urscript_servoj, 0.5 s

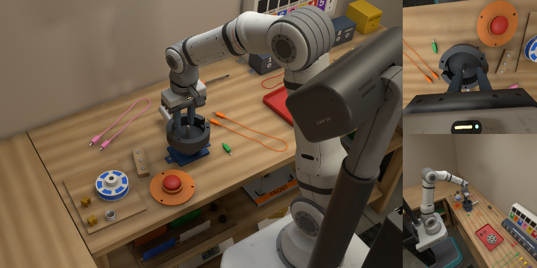R joints -12 15 114 -1 50 13, 502 93 987, 0 -1 -100, 0 100 -1, 30. Torso joints 469. Base. Camera -334 593 1920, 59 -39 -71, -54 -84 2
servoj([-0.2111, 0.2648, 1.9941, -0.0123, 0.8812, 0.2228])
rq_move(186)
set_torso([0.469])
set_base([0.000, 0.000, 0.0000])

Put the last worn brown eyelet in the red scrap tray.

servoj([-0.2844, 0.3116, 1.9554, -0.0037, 0.8709, 0.2906])
set_base([0.000, 0.000, 0.0002])
